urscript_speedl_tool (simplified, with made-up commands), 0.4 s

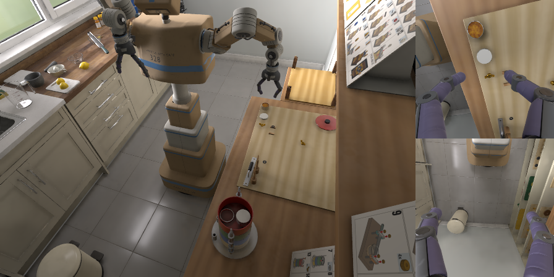R -382 564 941, 0 100 0, 95 0 -32, 126, tips 0 -74 146, 0 74 147. L 269 786 1016, 0 100 0, 88 0 -48, 59, tips 0 38 146, 0 -37 146. Base. Camera 957, -5 74 67, 100 7 0

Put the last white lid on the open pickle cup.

right: speedl(in_tool([-0.008, 0.001, 0.002, 0.00, 0.01, 0.00]), a=5)
right: rq_move(0)
right: set_thumb([0.000, 0.000, 0.000])
right: set_index([0.000, 0.000, 0.000])
left: speedl(in_tool([-0.006, 0.002, 0.001, 0.00, 0.00, 0.00]), a=5)
left: rq_move(135)
left: set_thumb([0.000, 0.000, 0.000])
left: set_index([0.000, 0.000, 0.000])
set_base([-0.026, -0.001, 0.001])
